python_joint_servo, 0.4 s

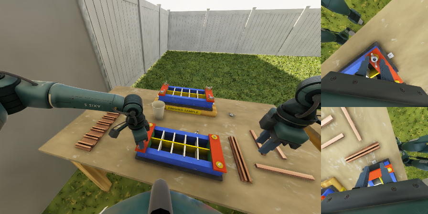R joints 108 86 -99 128 -83 96 -21, 324 -349 207, 1 0 -100, -90 44 0, 31. L joints 100 30 -110 112 -88 73 -165, 394 90 114, 0 0 -100, 90 43 0, 30. Torso joints 457. Base. Head 0 38. Camera 116 0 534, 79 0 -62, 0 -100 0
right.servo_j([1.888, 1.499, -1.727, 2.240, -1.455, 1.677, -0.373])
right.gripper.move(0.031)
left.servo_j([1.747, 0.526, -1.928, 1.956, -1.527, 1.269, -2.873])
left.gripper.move(0.030)
torso.move(0.457)
base.move(0.000, 0.000, 0.000)
head.move(0.000, 0.663)

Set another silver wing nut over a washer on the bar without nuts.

right.servo_j([1.893, 1.229, -1.852, 2.077, -1.473, 1.534, 0.221])
left.servo_j([1.840, 0.669, -1.900, 2.062, -1.454, 1.335, -2.778])
torso.move(0.455)
